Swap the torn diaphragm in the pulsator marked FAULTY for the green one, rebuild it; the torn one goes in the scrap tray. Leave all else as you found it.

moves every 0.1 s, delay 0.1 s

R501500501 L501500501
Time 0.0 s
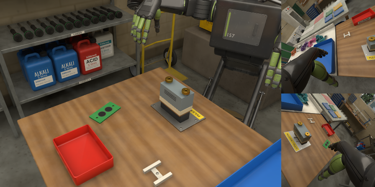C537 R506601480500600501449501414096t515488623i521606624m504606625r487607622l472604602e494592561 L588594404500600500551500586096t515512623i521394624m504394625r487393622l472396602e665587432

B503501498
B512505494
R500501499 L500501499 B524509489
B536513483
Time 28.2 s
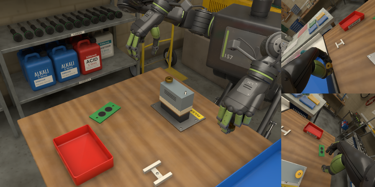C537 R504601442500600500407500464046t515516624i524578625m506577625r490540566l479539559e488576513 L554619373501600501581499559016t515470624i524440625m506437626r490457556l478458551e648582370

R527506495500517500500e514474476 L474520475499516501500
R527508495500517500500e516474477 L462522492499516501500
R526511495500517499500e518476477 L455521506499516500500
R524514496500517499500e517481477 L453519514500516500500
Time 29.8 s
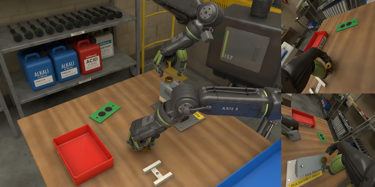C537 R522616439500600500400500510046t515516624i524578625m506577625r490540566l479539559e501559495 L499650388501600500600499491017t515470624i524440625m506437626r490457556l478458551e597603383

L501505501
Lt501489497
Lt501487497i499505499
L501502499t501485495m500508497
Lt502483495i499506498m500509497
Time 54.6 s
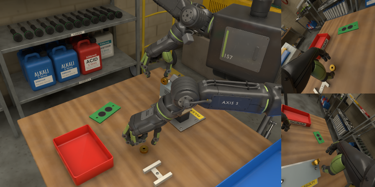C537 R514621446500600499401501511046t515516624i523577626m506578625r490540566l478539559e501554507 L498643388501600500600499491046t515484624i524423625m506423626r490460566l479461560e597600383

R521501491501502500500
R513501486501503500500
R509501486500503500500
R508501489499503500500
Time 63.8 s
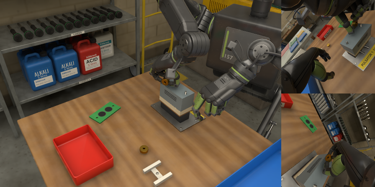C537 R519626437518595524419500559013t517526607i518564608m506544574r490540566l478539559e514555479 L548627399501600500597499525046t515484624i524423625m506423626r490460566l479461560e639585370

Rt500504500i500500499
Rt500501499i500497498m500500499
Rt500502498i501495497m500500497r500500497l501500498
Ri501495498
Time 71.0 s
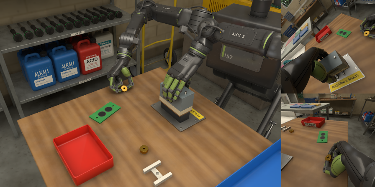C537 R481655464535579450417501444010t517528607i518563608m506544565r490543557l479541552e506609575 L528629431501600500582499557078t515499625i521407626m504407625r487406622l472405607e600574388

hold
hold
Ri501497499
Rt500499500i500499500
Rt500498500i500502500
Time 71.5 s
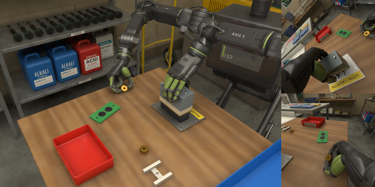C537 R482655465535579450417501444011t517528607i518563608m506544565r490543557l479541552e506609575 L528629431501600500582499557078t515499625i521407626m504407625r487406622l472405607e600574388

Rt499495500i499504499
Rt499490501i498512499m500500502r500500502l500500502
Rt498490500i499513499m500499505r500500503l501498503
Rt499494500i499509500m500500506r500498506l500499505
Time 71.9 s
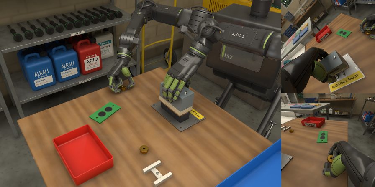C537 R481655465535579450417501444025t516519607i516574608m506544567r490542559l478540554e506609575 L528629431501600500582499557078t515499625i521407626m504407625r487406622l472405607e600574388

Rm500500506
Rm500500505r500500502l500500503
Rm500500503r500500502
Ri500499500m500500503r500500502l500500502 L501501499
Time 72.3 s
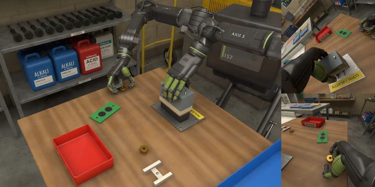C537 R481655465535579450417501444028t516517607i516577608m506544573r490541563l478539558e506609575 L528629431501600500582499557078t515499625i521407626m504407625r487406622l472405607e600574388

Rm500500503r500499503
R501501499l501500501
Rm500500503
R501500499
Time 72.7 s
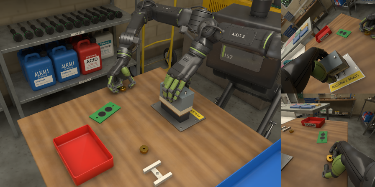C537 R481655465534580450417501444028t516517607i516576608m506543574r490540566l479539559e506609575 L528630431501600500582499557078t515499625i521407626m504407625r487406622l472405607e600574388

hold
R501496499
R501490499
R501485499502498502500m500500499
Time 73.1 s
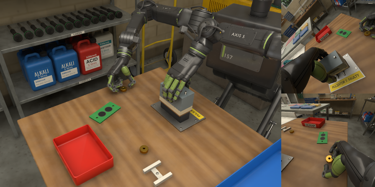C537 R481652464535580450417501444028t516517607i516576608m506543576r490540566l479539559e506609575 L528630431501600500582499557078t515499625i521407626m504407625r487406622l472405607e600574388

R500481499506496505500
R499481498509494508500
R499484498510493510500m500500499
R499487498511492511500
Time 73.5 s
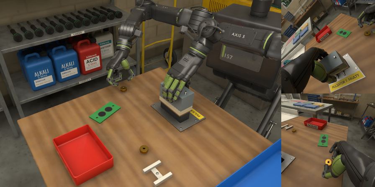C537 R481645465529588463422499437028t516517607i516576608m506543575r490540566l479539559e503607573 L528630431501600500582499557078t515499625i521407626m504407625r487406622l472405607e600574388

R500488498511492511500
R500488497511492511500
R500488498511492511500
R500488498511492511500
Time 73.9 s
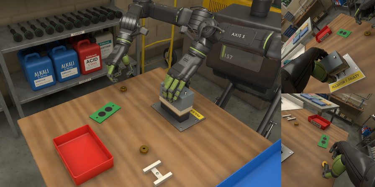C537 R480640465517597481431498428028t516517607i516576608m506543574r490540566l479539559e499602567 L528630431501600500582499557078t515499625i521407626m504407625r487406622l472405607e600574388

R500488498511492511500
R500489498510493511500
R500491498508494509500
R501494499506496506500
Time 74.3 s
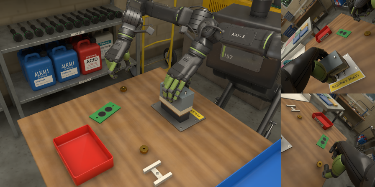C537 R479635465503600497440499420028t516517607i516576608m506543574r490540566l479539559e495598561 L528630431501600500582499557078t515499625i521407626m504407625r487406622l472405607e600574388

hold
R501500499
hold
hold
hold
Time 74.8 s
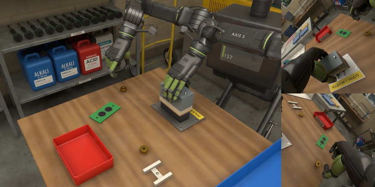C537 R479634465501600499441500420028t516517607i516576608m506543574r490540566l479539559e495597560 L528630431501600500582499557078t515499625i521407626m504407625r487406622l472405607e600574388

hold
Rt501499503i500504505m500500504
Rt502492512i501513514m499504522
Rt501481516i503523516m499525542
Rt498475512i505523510m500549544
Rt499480505i505512504m501557528
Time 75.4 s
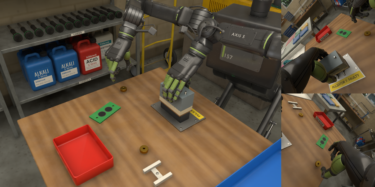C537 R479634465501600499441500420068t517499623i519600624m505565616r490540566l479539559e495597560 L528630431501600500582499557078t515499625i521407626m504407625r487406622l472405607e600574388

Ri505504501m501537509
Rt500495500i503502500m501520501
hold
hold
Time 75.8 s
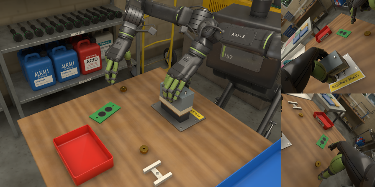C537 R479634465501600499441500420096t516488623i523605625m506605626r490540566l479539559e495597560 L528630431501600500582499557078t515499625i521407626m504407625r487406622l472405607e600574388

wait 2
Rt499515502i500491501m500491500 L500501499t500497500i500503500m500505500r500505500l500504502
Rt499517502i500488501m500488500 L500502499
Rt500515501i500487501 L500502499t500497500i500503500m500505500
Rt500509500i500489500m500489500 Lt500497500i500503500m500505500r500505500l500507501
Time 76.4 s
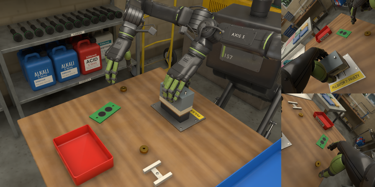C537 R479634465501600499441500420079t515501625i523595626m506597626r490540566l479539559e495597560 L528630431501600500582499557072t515497625i521409626m504411625r488410622l472409608e600574388

Rt500503500i500496500m500495500 Lt500497500i500503500m500505500r500505500
Rt500502500i500497500m500495500 Lt500497500i500503500m500505500r500505500l500506500
Rt500501500i500502500m500500499 Lt500497500i500503500m500505500r500505500l500504500
Rt500507500i500498500m500497500r500500499l500500499 Lt500497500i500504500m500505500r500505500l500505500
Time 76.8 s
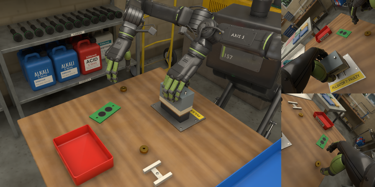C537 R479634465501600499441500420067t515507625i523588626m506590626r490540566l479539559e495597560 L528630430501600500582499557065t515494625i521412626m504416625r488415622l472416609e600574388

Rt500501500m500497500r500500499l500499500 Lt500497500m500505500r500505500l500505500
Rt500505500m500496500l500500499 Lt500496500i500504500m500505500r500505500l500505500
Rt500497500m500499500r500500501l500500501 Li500504500m500499500r500505500l500505500
Lt500496500i500504500r500500499l500499500
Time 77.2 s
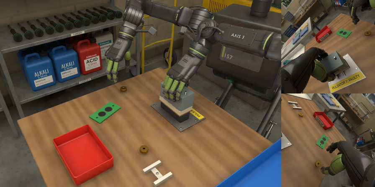C537 R478634465501600499441500420060t515511625i523587626m506586625r490540565l479539559e495597560 L528630430501600500582499557056t515490625i521417626m504421625r488421622l472421609e600574388

Lt500501500i500504500r500499500
Li500505500
Lt500499500i500500499
Lt501490499i500504499m500503499r500501500l500501500
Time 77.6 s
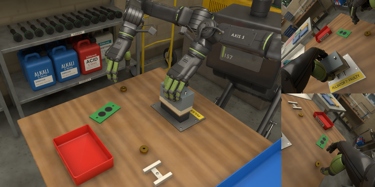C537 R478634465501600499441500420064t515508625i523587626m506586625r490540567l479539560e495597560 L528630430501600500582499557055t515490625i521420625m504419625r487420622l472420609e600574388

Lt501482498i500508499m500505499r500502500
Lt501478497i500511499m500506499r500503499
Li500512499r500504499l500502500
L501499500t501478496i500514498m500508499
L501493500
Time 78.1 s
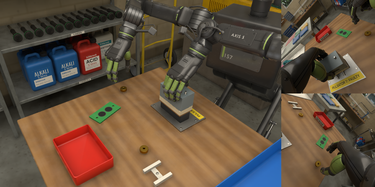C537 R479634465501600499441500420064t515508625i523587626m506586625r490540567l479539560e495597560 L528630430501600500582499557051t515486624i521421625m504420625r487420621l472421609e600574388

L501484500m500507499
L501475500t500478496l501502500
L502470500
L501467499e507483505
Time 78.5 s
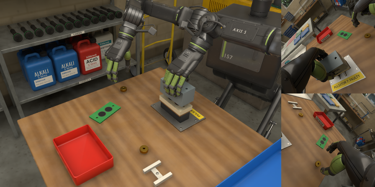C537 R479634465501600499441500420064t515508625i523587626m506586625r490540567l479539560e495597560 L528622431501600500583499556051t516487624i521421625m504421625r487421621l473421609e602570389

L500469497
L497477488
R502500499 L493486477
R507497495500501500500 L492498464
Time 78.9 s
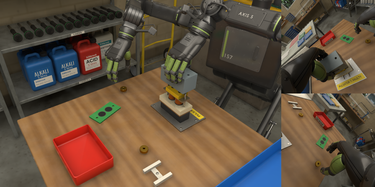C537 R479634465501600499440500420064t515508625i523587626m506586625r490540567l479539560e495597560 L527610427501600500582499557051t516487624i521421625m504421625r487421621l473422609e605566389

R514493490500503500500 L493508456
R524488483500505500500 L497516452
R533484477500506500500 L502520453e518516482
R539482473500508500500e489468462 L507524455e521516483
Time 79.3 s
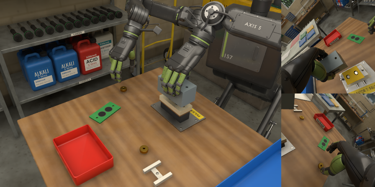C537 R486630459501600499436500423064t515508625i523587626m506586625r490540567l479539560e491591552 L524614408501600500582499557051t516487624i521421625m504421625r487421621l473422609e611573381

R542482472501509500500e492462454 L511526458
R543483471501509500500e495462451 L515530462
R543484471500508500500e501463447 L518532466
R543485471500508499500e507464445 L518534470t498478496l499502500
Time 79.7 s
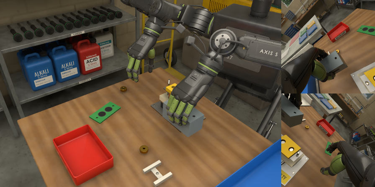C537 R504623447500600500427500432064t515508625i523587626m506586625r490540567l479539560e489574531 L528626391501600501583499556051t516487624i521421625m504421625r487421621l473422609e621582374

R544488471500509499500e512467444 L517534476499500500500
R542494472500509500500e517472444 L513531484
R538500475500507500500e518479449 L508526492
R527511482499504499500e512491463 L503519497
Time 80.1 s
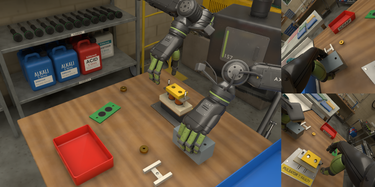C537 R522618434500600500419500442064t515508625i523587626m506586625r490540567l479539560e496562507 L535640381501600500583499556051t515487624i521421625m504421625r487421621l472422609e628589370

R516521490499502499500 L501513500
R507522496 L500508501
R502517500500500500500 L500506501
R500509501 L500504500
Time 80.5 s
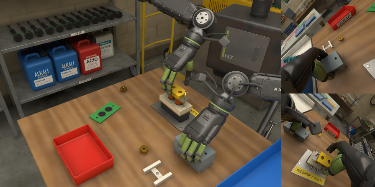C537 R528626430500600499417500444064t515508625i523587626m506587625r490540567l479539560e497563499 L535645381501600500583499556051t515487624i521421625m504421625r487421621l472422609e628592370

R500503501
L501501501
hold
Lr501503500l501502500
hold
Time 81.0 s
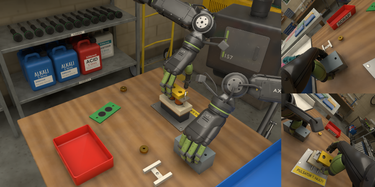C537 R528627430500600499417500444064t515508625i523587626m506586625r490540567l479539560e497564499 L535646381501600500583499556051t515487624i521421625m504421625r488421622l472422609e628592370

hold
hold
hold
R500501501
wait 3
R501501501t500503500i500497500m500495500 Lt500488499i500506500m500503500r500502500l500501500
R501502501 Lt499500500i500501500m500501500r500501500l499500500
Ri500497500m500495500 L500500501t500502500i500498500m500498500r500498500l500498500
Rt500503500i500496500m500495500 Lt500504500i500496500m500496500r500495500l500495500
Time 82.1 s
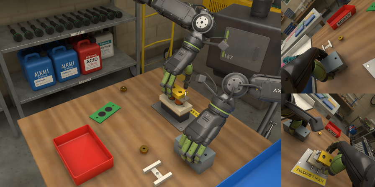C537 R528628430500600499417500444058t515510625i523584626m506582625r490540567l479539560e496564499 L535645381501600500583499556053t515489624i521421625m504421625r488421622l472421609e628592370

R500501500t500503500m500495500 Lt500509500i500489500m500489500r500488500l500489500
Ri500496500m500495500 L500499500t500511500i500488500m500488500r500488500l501488499
Rt500503500i500495500m500495500 Lt500507500
Rt500503500m500495500 L501498500l501496499
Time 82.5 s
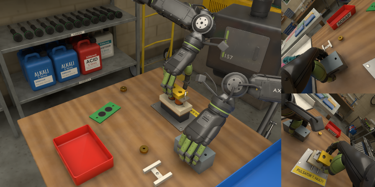C537 R528628430500600500417500444050t515513625i523580626m506577625r490540567l479539560e496564499 L535645381501600500583499556074t515498625i521409625m504409625r488409622l472409608e628591370

Rt500504500i500495500m500495500 Lm500499500l500498499
Rt500505500i500494500m500495500
Rt500505500i500494500m500499500
Rt500505500i500494500
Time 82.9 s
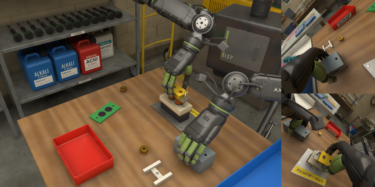C537 R528628430500600500417500444040t515517625i523573626m506572626r490540567l479539560e496564499 L535645381501600500583499556077t515499624i521408625m504407625r488407622l473409608e628591370

Rt500501499i500498499m500498499 Ll499497499
Rt500506499i500496499m500495499r500500499l500500499
Rt501512498i500494499m500493498r500500497l501500497
Rt501516497i500492498m500492497
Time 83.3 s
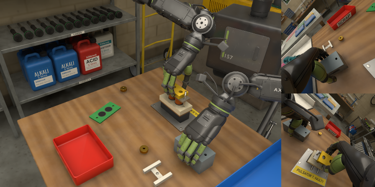C537 R528628430500600500417500444039t515518625i523571625m506571626r490540566l478539559e496564499 L535645381501600500583499556077t515499624i521408625m504407625r488407622l473407608e628591370

Rt501516497r500500497
Rt501516497i499492498m499492498r500500497l501500497
Rr500500497
R501499501r500500497
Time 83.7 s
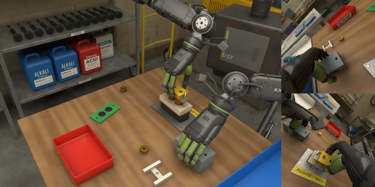C537 R528628430500600500417500444037t515519624i524571625m506571625r490540562l479539556e496564499 L535645381501600500583499556077t515499624i521408625m504407625r488407622l473406607e628591370

R501492501m500492498r500500497l500500498
R499482501 L500500501
R494470500r500501497l500500498
R487463500
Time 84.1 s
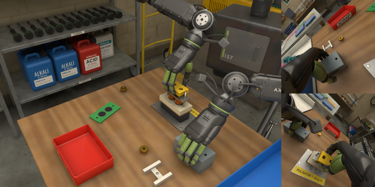C537 R527622430500600500417500444037t515519624i524571625m506571626r490540559l479539553e497562502 L535645381501600500583499556077t515499624i521408625m504407625r488407622l473406607e628591370

R474465498
R461472497r499501499l500501499 L500499501
R452484496e492507521 L500493501
R449494496 L500484500
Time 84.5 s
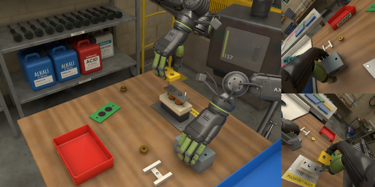C537 R514608429501600500417501444037t515519624i524571625m506571626r490541557l479540552e495562511 L535644381501600500583499556077t515499624i521408625m504407625r488407622l473406607e628591370

R449502496r500501499l500501499 L501475501
R449508496 L500468503
R449512496 L498462512
R450514496 L497459521e492474509
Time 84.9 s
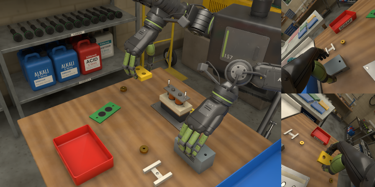C537 R491610427501600500417501444037t515519624i524571625m506571626r490542556l478541551e490570515 L535632382501600500582499557077t515499624i521408625m504407625r488407622l473406607e628585371

R451517496 L496459529
R452519496 L496462534
R452521496 L495466538
R453522496 L495469540
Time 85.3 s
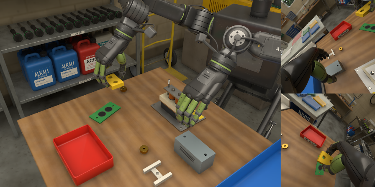C537 R469617425501600500417501444037t515519624i524571625m506571626r490542556l478541551e487577516 L533615395501600500582500557077t515499624i521408625m504407625r488407622l473406607e621573377

R455524496e496512493 L494475544501500500500
R456526496 L493482547
R457528495 L494497548
R459531495 L494512546e476492518
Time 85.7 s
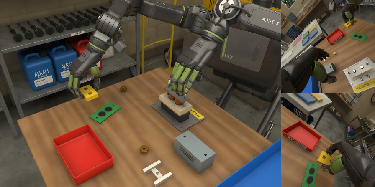C537 R449628424502600500417501444037t515519624i524571625m506571626r490542556l478541551e486583511 L530605414501600500582499557077t515499624i521408625m504407625r488407622l473406607e612566385

R462532495500500502500 L495528537e478500513
R467533496 L497541526e480510507
R476531496 L499548516e483517501
R485528497 L500549510e486520498
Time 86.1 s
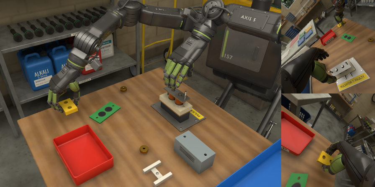C537 R432642422501600501417501444037t515519624i524571625m506571626r490542556l478541551e485591504 L528619429501600500582499557077t515499624i521408625m504407625r488407622l473406607e603569389

R493520498 L501544505e489519498
R498513499 L501537502
R501508500 L501527501
R502506500 L502517501
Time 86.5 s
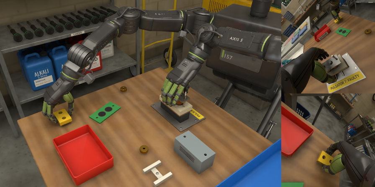C537 R429650422500600500417500444037t515519624i524571625m506571626r490542556l478541551e485595503 L528637431501600500582499557077t515499624i521408625m504407625r488407622l473406607e599577388

R502504500 L501508500
hold
hold
hold
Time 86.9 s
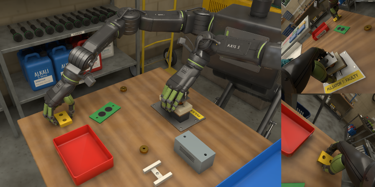C537 R429652421500600500417500444037t515519624i524571625m506571626r490542556l478541551e485595503 L528640431501600500582499557077t515499624i521408625m504407625r488407622l473406607e598578388

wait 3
R502499500
hold
hold
Rt502516497r500501499l500501500
hold
